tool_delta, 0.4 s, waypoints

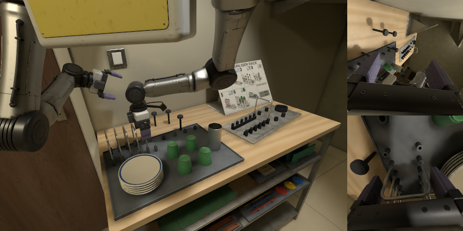R -156 370 612, 0 100 0, 44 0 -90, 94. L -280 208 746, 76 45 48, 44 -89 14, 94. Base. Camera 474, -3 45 89, 100 6 0

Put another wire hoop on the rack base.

R500500500500500500461 L500500500 B500500500
